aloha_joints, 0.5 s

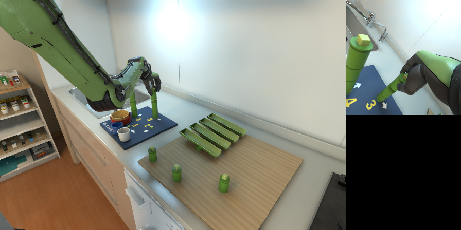R joints 22 13 77 -53 14, 644 -292 174, 18 -8 -98, 95 -23 19, 24, tips 15 26 124, 21 65 125, 3 65 126, -12 59 122. Torso joints 924. Base. Camera -267 -493 532, 87 9 -48, 9 -100 -3
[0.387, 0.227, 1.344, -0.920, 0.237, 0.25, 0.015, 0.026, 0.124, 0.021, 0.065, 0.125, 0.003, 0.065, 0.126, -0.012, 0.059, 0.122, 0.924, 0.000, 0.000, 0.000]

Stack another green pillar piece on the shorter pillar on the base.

[0.392, 0.223, 1.285, -0.873, 0.222, 0.10, 0.018, 0.052, 0.114, 0.020, 0.048, 0.119, 0.004, 0.056, 0.122, -0.012, 0.060, 0.122, 0.924, 0.000, 0.000, 0.000]
